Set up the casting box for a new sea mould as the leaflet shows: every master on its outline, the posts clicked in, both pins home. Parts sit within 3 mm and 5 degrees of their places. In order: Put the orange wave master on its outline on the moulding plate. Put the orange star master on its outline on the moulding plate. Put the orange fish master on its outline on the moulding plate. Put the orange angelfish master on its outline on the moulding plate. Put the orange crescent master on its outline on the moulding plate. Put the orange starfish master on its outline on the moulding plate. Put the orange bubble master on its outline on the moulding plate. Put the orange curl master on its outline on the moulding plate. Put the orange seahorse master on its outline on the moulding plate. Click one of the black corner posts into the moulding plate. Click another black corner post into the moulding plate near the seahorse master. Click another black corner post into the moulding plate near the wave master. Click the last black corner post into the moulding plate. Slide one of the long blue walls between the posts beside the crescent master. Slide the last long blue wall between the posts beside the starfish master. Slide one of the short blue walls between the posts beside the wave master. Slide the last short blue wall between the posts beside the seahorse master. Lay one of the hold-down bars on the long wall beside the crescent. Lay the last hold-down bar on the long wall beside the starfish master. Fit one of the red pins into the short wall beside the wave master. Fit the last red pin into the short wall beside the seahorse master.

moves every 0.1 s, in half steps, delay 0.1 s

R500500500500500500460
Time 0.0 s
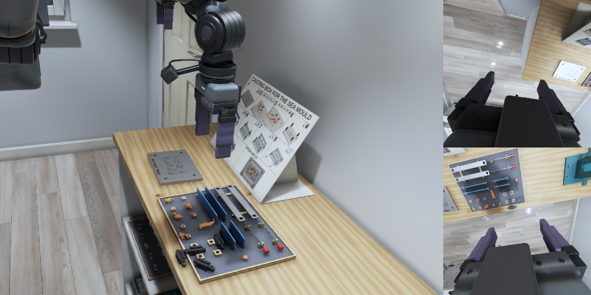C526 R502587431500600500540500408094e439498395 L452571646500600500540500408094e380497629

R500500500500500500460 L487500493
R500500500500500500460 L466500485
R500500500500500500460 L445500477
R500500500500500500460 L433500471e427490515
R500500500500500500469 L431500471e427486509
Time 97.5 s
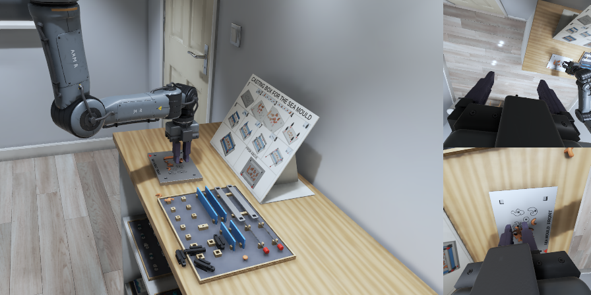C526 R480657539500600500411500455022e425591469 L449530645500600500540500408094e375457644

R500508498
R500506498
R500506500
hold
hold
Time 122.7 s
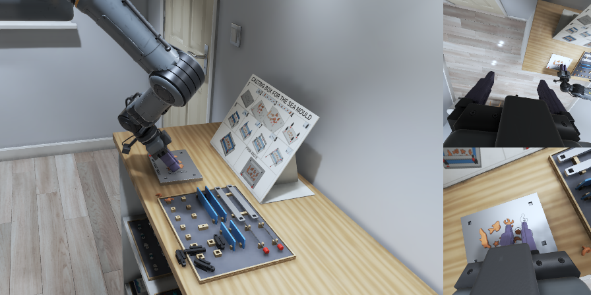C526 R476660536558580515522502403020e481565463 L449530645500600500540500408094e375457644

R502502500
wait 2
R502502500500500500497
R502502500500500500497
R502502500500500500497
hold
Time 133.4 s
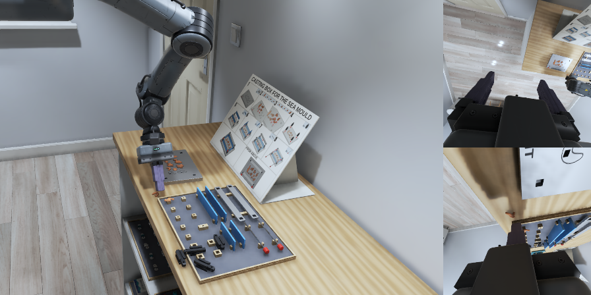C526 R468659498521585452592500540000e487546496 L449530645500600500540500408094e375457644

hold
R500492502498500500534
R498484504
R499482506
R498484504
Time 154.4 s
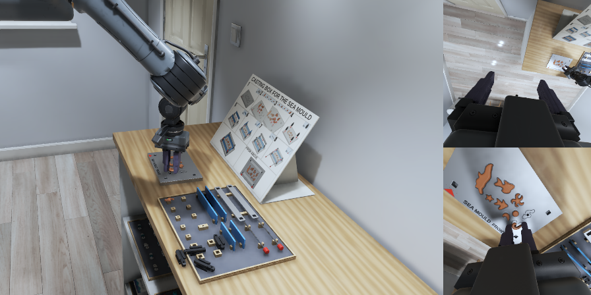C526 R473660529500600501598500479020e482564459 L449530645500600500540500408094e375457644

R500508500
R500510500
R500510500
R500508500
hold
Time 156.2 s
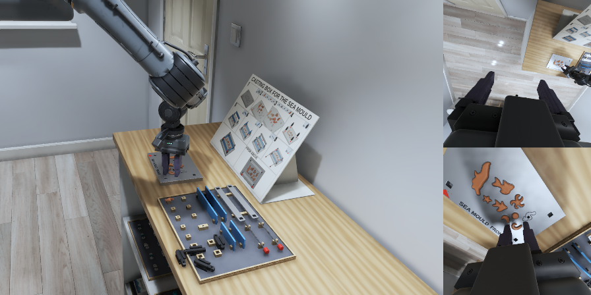C526 R473662528500600500598500479026e482564459 L449530645500600500540500408094e375457644

R501470492500506500500
R502462482500510500500
R506464457500522500500
R509474431500536500500
R511488406500548500500
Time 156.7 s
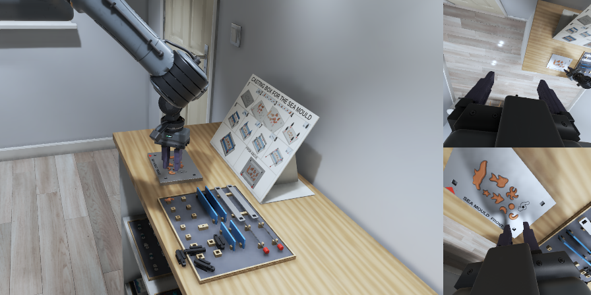C526 R474654521500600501594500466026e483562448 L449530645500600500540500408094e375457644

R512496396500554500500e486478399
R512500398500552500500e483472407
R511500412500548500500
R508504437500534500500
R504508463500520500500
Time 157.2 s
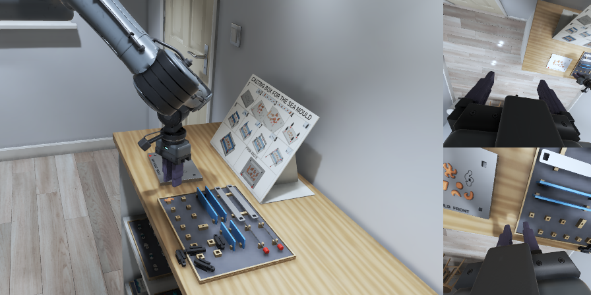C526 R477653495501600500568500427026e478555425 L449530645500600500540500408094e375457644

R502510484500510500500
R499510494
R500508498
R500506502
hold
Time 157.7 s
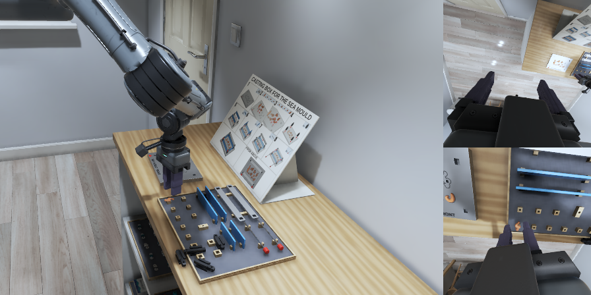C526 R478655492501600500563500423026e477555423 L449530645500600500540500408094e375456644

R500500500
hold
hold
R500512500500500502497
R500522498
R500522498
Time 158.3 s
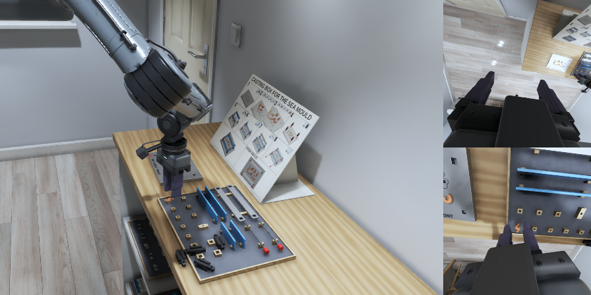C526 R478658492500600500564500423026e476556424 L449530645500600500540500408094e375456644

R500518500
R500514500
R500512500
hold
hold
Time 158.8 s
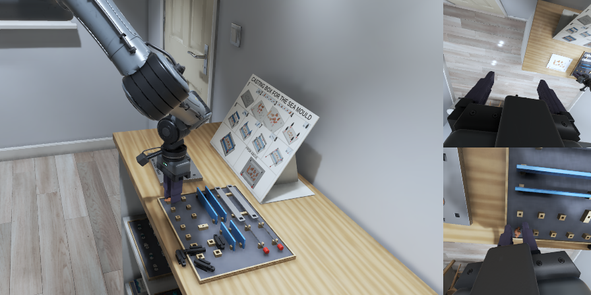C526 R478661492500600500564500423023e475558424 L449530645500600500540500408094e375456644

R500500500
hold
R500500500500500500497
R500500500500500500497
hold
R500500500500500500497
R500500500500500500497
hold
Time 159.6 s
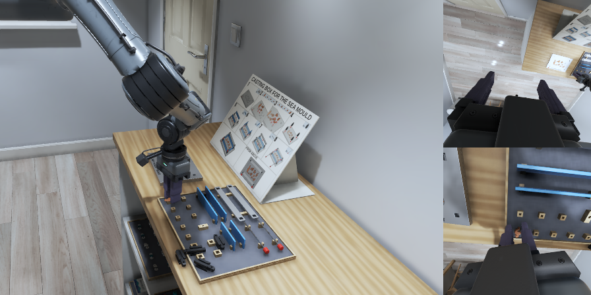C526 R478661492500600500564500423017e475558424 L449530645500600500540500408094e375456644

R500500500500500500497
hold
R500500500500500500497
hold
R500500500500500500497
hold
R500500500500500500497
R500500500500500500497
R500500500500500500497
R500500500500500500497
R500500500500500500497
R500498500500500500497
R500492500500500500497
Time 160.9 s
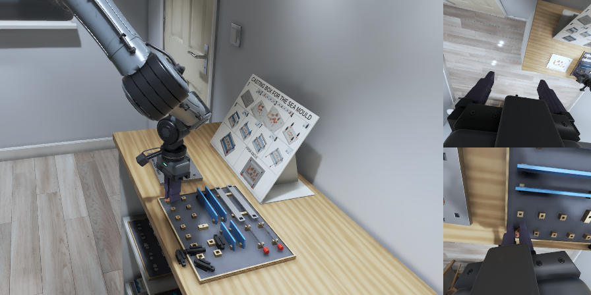C526 R477661492500600500564501423013e475558424 L449530645500600500540500408094e375456644

R502486500500500500497
R500480504500500500497
R501476510498500500497
R503484526498500500497
R507492548500502500497
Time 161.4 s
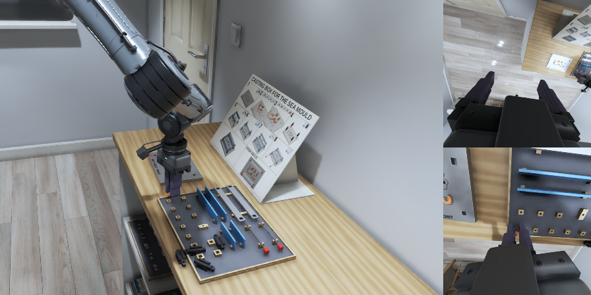C526 R478656495500600500563500423013e477557426 L449530645500600500540500408094e375456644

R509498571500504500500
R513500591500504500500e520524584
R515500605500504498497e520522600
R515498607500504498500
R512500597500504500497
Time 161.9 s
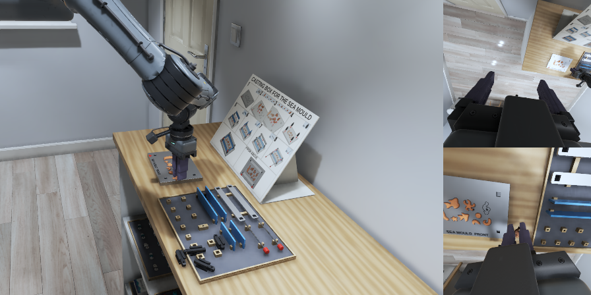C526 R481656520500600500560500420013e481563449 L449530645500600500540500408094e375456644

R510500583500504500500
R508502558
R506504536
R504506516
R501506506
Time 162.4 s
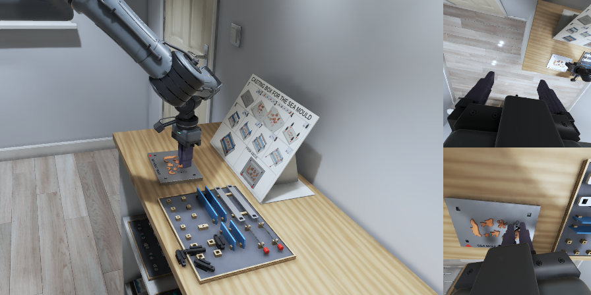C526 R483657534500600500559500419013e481565464 L449530645500600500540500408094e375456644

R498506500
R500506500
R500506500
R500504500500500500497
R500502498500502500497
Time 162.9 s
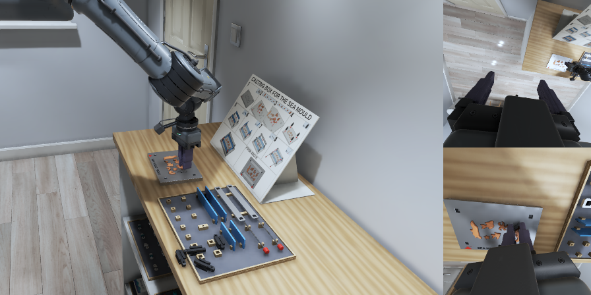C526 R483659534500600500559500419013e481565464 L449530645500600500540500408094e375457644

R500502500500502500497
hold
R500500500500500500497
R502500500500500500497
R502500500500500500497
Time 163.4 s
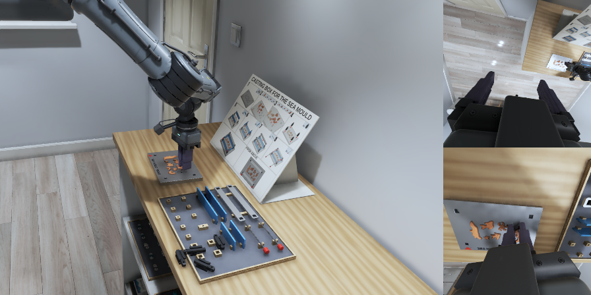C526 R483659534500600500558500419013e480566464 L449530645500600500540500408094e375457644

R500500500500500500497
R500500500500500500497
R500500500500500500497
R500504500500498500497
R500508500500498500497
R500508500500500500497
R500508500
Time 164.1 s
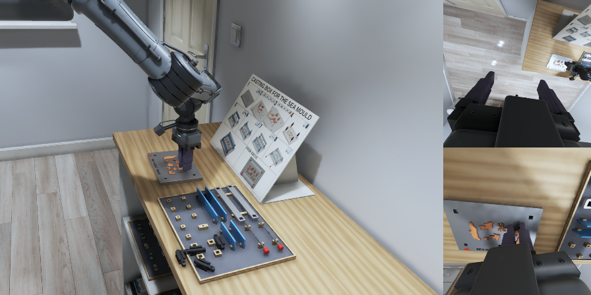C526 R483660534500600500559500419013e480566464 L449530645500600500540500408094e375457644

R500508500
R500508500500500500497
R500510500
R500510500
hold
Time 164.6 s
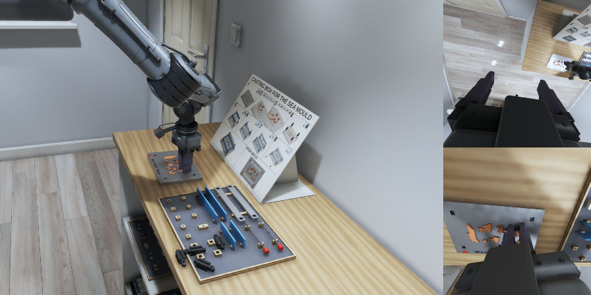C526 R483662534500600500559500419013e479567465 L449530645500600500540500408094e375457644

hold
R500502500500500500510
R500502500500500500507
hold
hold
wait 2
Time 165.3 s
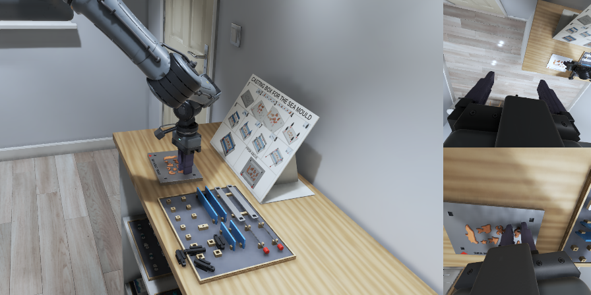C526 R483662534500600500559500419020e480567465 L449530645500600500540500408094e375457644

hold
hold
R498494502
R498484500500498500500
R503470494500496498500
R506462481502490498500
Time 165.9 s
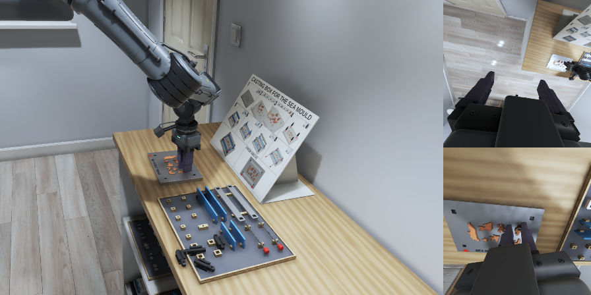C526 R483659534501600500560499420020e480566463 L449530645500600500540500408094e375457644

R510462461506478495500
R516470436507466493500e520468418
R520484416509456491500
R522494403513448491500
R520500394515442492500
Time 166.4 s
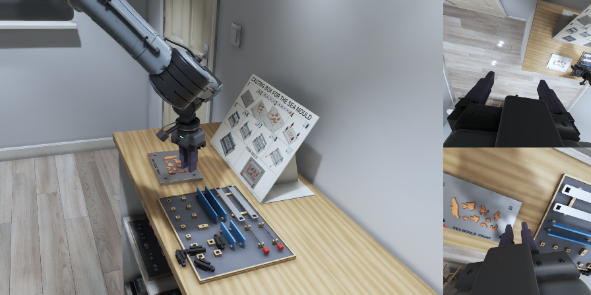C526 R488652515506599509584500446020e483557438 L449530645500600500540500408094e375457644

R521500391517440492500
R523500393518442494500
R522500395518442496500
R520500394520440498500
R519498392520440500500
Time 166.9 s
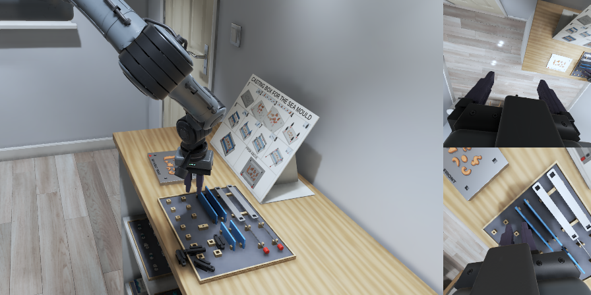C526 R494652485500596528600500499020e475540408 L449530645500600500540500408094e375457644

R519498392518440502500
R517498392519440504500e494462477
R515498392517442508500
R517498388515442509500
R513500390515440511500
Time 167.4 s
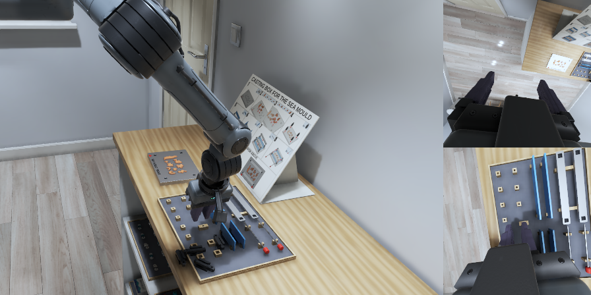C526 R499652454476590537585500553020e473531402 L449530645500600500540500408094e375456644

R511500392513442513500
R513498404511448513500
R512500418509456511500
R508506443505470508500
R505508467502480504500
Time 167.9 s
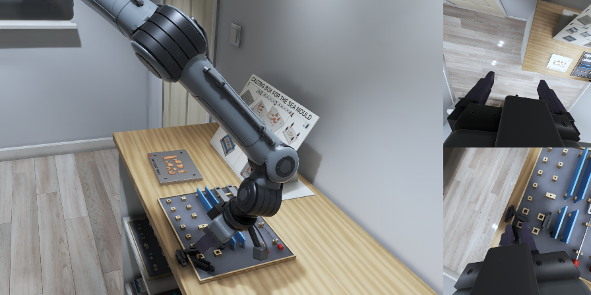C526 R502652430453582531554499584020e484537417 L449530645500600500540500408094e375456644

R501510486
R502512496
R498510500
R500508502
R500504500
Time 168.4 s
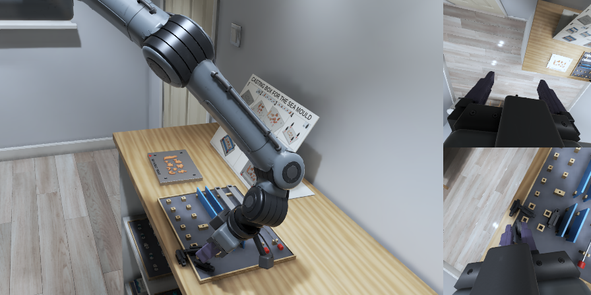C526 R502654428451582529551500586020e485541421 L449530645500600500540500408094e375456644

hold
hold
hold
R500500500500500500507
hold
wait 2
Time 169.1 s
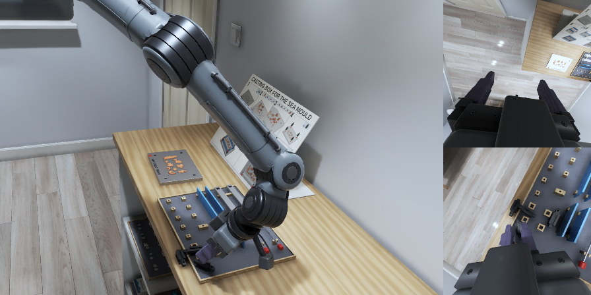C526 R502654428451582529550500586027e485541421 L449530645500600500540500408094e375456644

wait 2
R500502500
R502514500495498494500
R504524500491498489500
R502526500493500491500
R502524500497500494500
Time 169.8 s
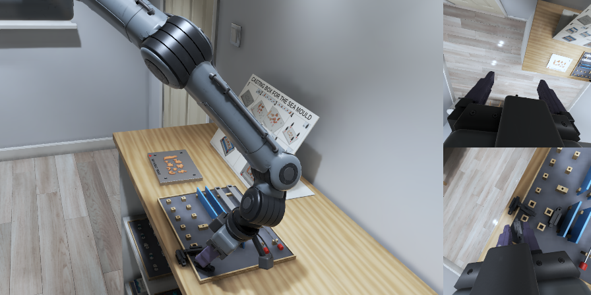C526 R502658428455585525550501587027e484541419 L449530645500600500540500408094e375456644

R500522502
R500516500
hold
hold
hold
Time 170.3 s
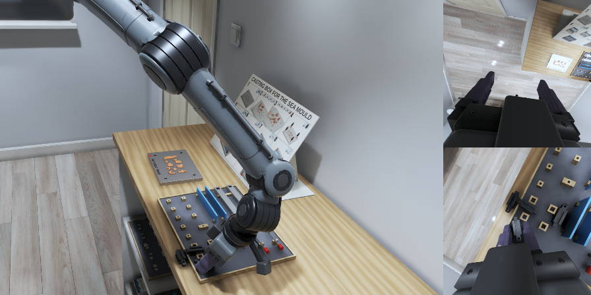C526 R502662428456586525550500587027e484543421 L449530645500600500540500408094e375456644

R500494500
R500484500
R500474498
R500468500
R500470500
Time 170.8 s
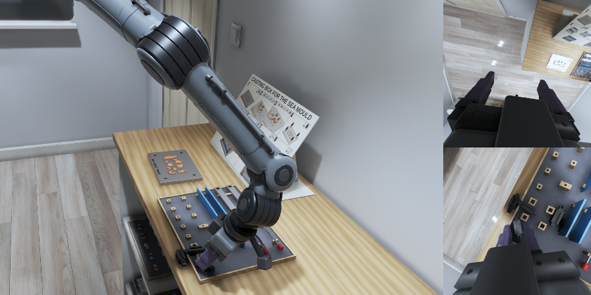C526 R502657428456586525550500587027e483539417 L449530645500600500540500408094e375456644

R500476500500502500500
R500488500
R500500500
R500504500
R500506500
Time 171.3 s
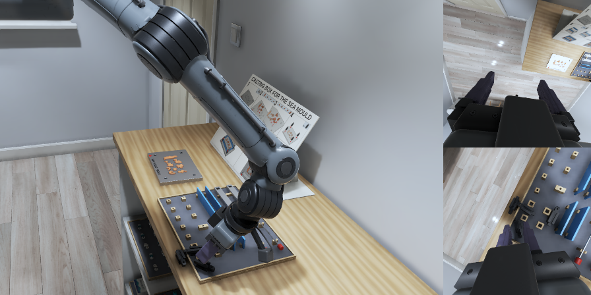C526 R503654428456586525550500586027e482537415 L449530645500600500540500408094e375456644

R500504500
hold
hold
R500512500
R500524502
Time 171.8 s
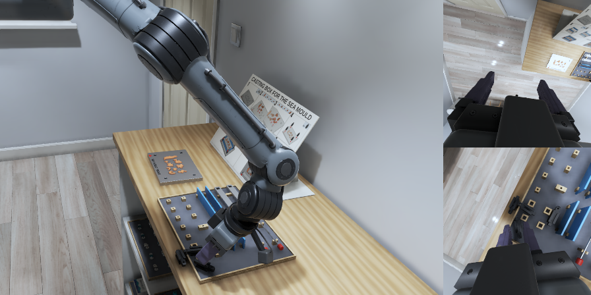C526 R503656428456586525550500586027e483538416 L449530645500600500540500408094e375456644

R500528502
R502524500500498498500
R500520498
R500514500
R500508500
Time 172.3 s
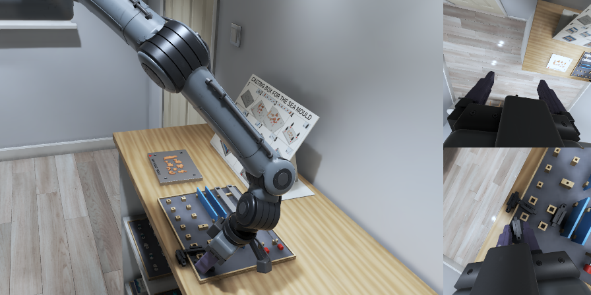C526 R503662428457587525550500587027e483543421 L449530645500600500540500408094e375456644

hold
hold
hold
R502500500500500500473
hold
hold
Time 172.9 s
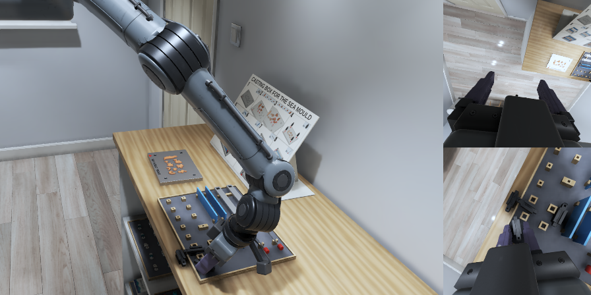C526 R503662428457587525550500587027e483543421 L449530645500600500540500408094e375456644

hold
hold
hold
hold
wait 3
R500490500
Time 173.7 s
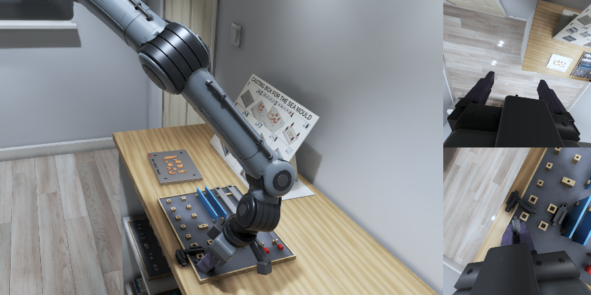C526 R503662428457587525550500587016e483543421 L449530645500600500540500408094e375456644

R498480500
R500470504500500498500
R497464512498498496500
R495470531495494492500
R491480553493490487500
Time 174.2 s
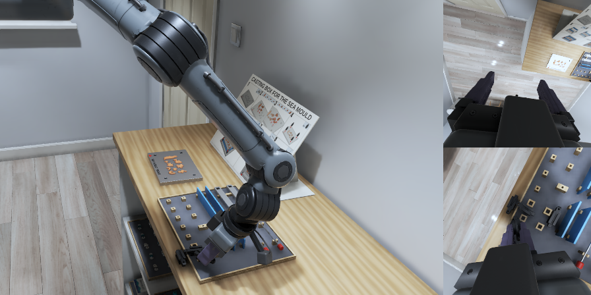C526 R502655430459588523548500587016e481535412 L449530645500600500540500408094e375456644

R488492580490486477500
R486500598487482469500e496480484
R482502606487480467500
R483500610488480465500
R481502612488480463500
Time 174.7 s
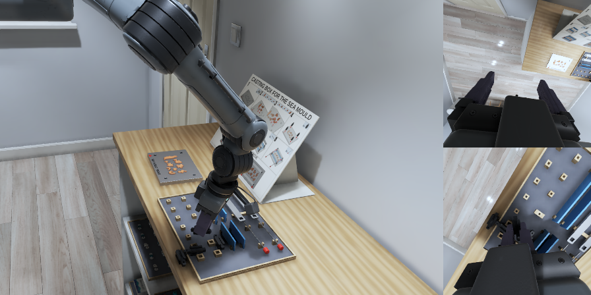C526 R499653455480598507534500594016e481532410 L449530645500600500540500408094e375457644

R481502612490480463500
R483500612492480463500
R481500610492478463500e530540575
R481500612492478463500
R483498614494480462500
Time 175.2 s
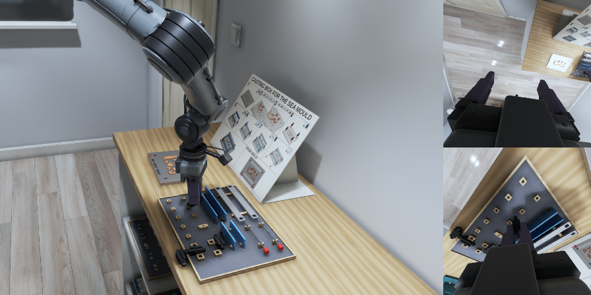C526 R493654486516599499514499599016e488542427 L449530645500600500540500408094e375457644

R479498613496480462500
R479496615498480462500
R479496617500480462500
R478496617502478462500
R478494617504478461500
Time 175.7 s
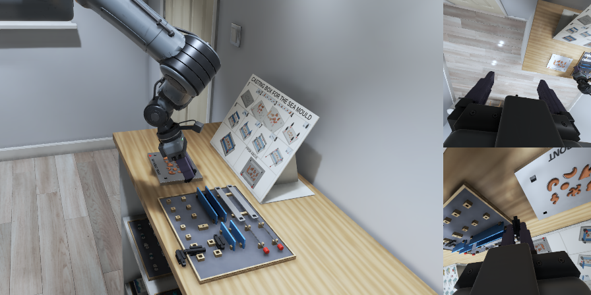C526 R488653518549587503495499600016e488557457 L449530645500600500540500408094e375457644

R478494617504480463500
R478494617506480463500
R476496617508480463500
R479496611509480465500
R480498599507482471500
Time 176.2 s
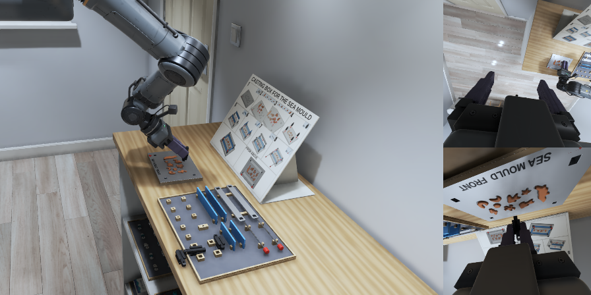C526 R481652551575563520475499597016e479560491 L449530645500600500540500408094e375457644

R483500574508486477500
R489502549507490485500
R494504525
R499506508500498498500
R498508500
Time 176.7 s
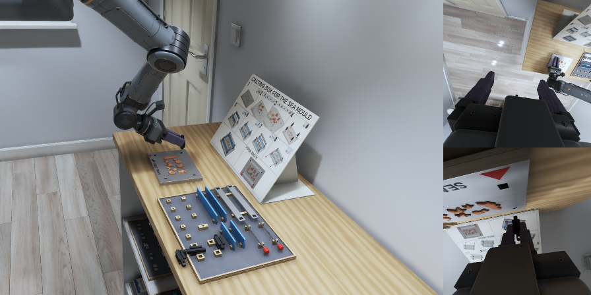C526 R478652566581550530466499594016e471559505 L449530645500600500540500408094e375457644

R498508500
R500506500
R502506500
hold
hold
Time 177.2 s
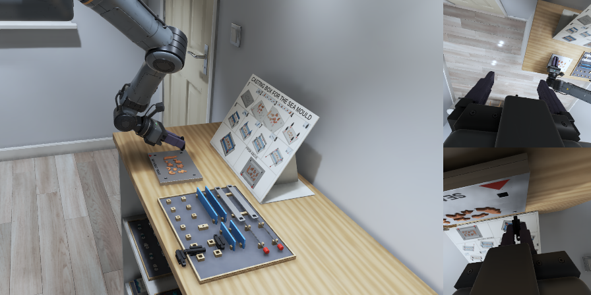C526 R478654566581550530465500594016e470560505 L449530645500600500540500408094e375457644

R498500500
hold
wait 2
R498504500
R496506500
R496508500
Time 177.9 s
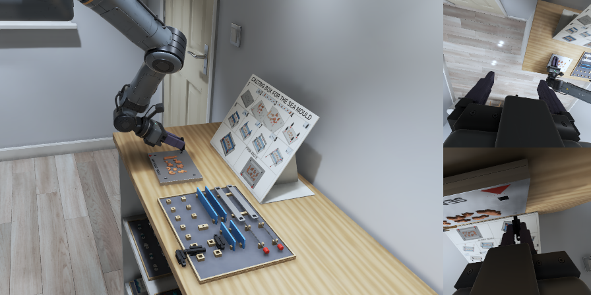C526 R477655566581550530465500594016e470560506 L449530645500600500540500408094e375457644

R498508500
R500508500
R500508500
R500506500
hold
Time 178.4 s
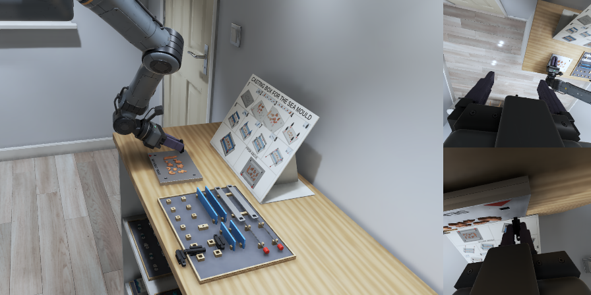C526 R477657566581550530466500594016e468561506 L449530645500600500540500408094e375457644

hold
R500506500
R500512500
R502516502
R502520502
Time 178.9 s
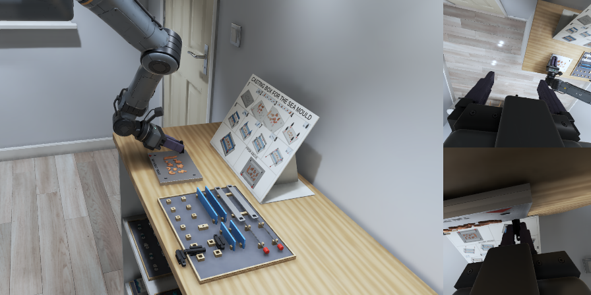C526 R477658566582549530466500594016e467562507 L449530645500600500540500408094e375456644

R504520502
hold
hold
hold
R502510500
R500504500
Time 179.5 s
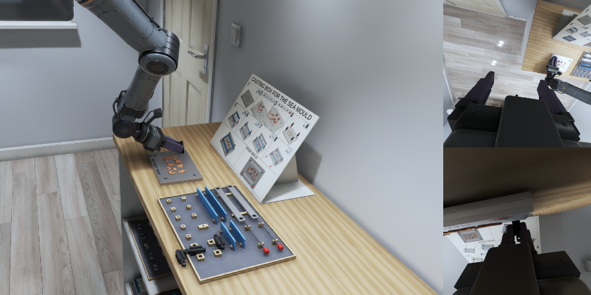C526 R477658566583548530466500594016e466562507 L449530645500600500540500408094e375457644

R498498500
R498492500
hold
hold
hold
